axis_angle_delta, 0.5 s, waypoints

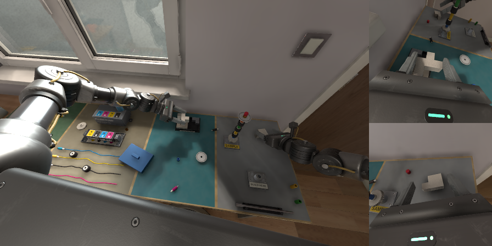R 605 -327 61, 77 27 -58, 33 -94 0, 82. L 577 116 108, 14 -86 -48, -99 -16 1, 63. Base. Head 12 53. Camera 123 15 676, 59 12 -80, 21 -98 0

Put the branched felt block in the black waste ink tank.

right position: 0.0 0.0 0.0; rotation: 0.45 -0.70 0.55 0.2
left position: 2.7 -3.3 -3.8; rotation: -0.12 -0.09 -0.99 3.7; gripper: 5.3
base: 0.0 0.0 0.0
